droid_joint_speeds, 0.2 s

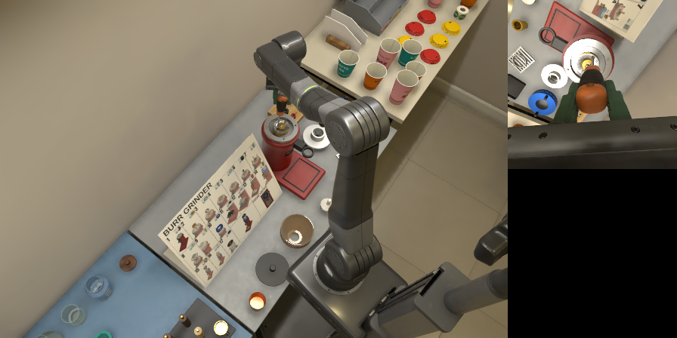R joints 14 28 73 0 79 -149, 532 -190 433, 0 0 -100, 71 70 0, 31. Torso joints 532. Base. Camera 37 448 1450, 32 -35 -88, -69 -73 3

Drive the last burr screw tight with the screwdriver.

[0.01, -0.01, 0.03, 0.02, -0.05, 1.08, 1.00, 0.000, 0.000, 0.000, 0.00]
